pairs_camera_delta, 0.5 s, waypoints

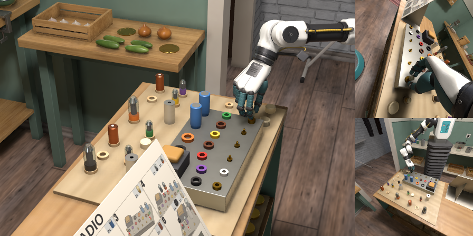R 208 -18 1498, 0 84 54, -67 40 -62, 20, tips 15 29 125, 24 64 125, 6 64 125, -10 40 66, -21 39 60. Base. Camera 882, 0 -85 -53

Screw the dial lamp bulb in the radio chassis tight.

position x=-1 y=+0 z=-1 rotation rx=-0.3 ry=-40.2 rz=-25.8 grip=-11 thumb thumb_x=+0 thumb_y=+6 thumb_z=+0 index index_x=+0 index_y=-5 index_z=+0 middle middle_x=+0 middle_y=-5 middle_z=+0 ring ring_x=+0 ring_y=+0 ring_z=-1 little little_x=+0 little_y=+0 little_z=-1 | base forward=+1 left=+0 turn_left=+0.0
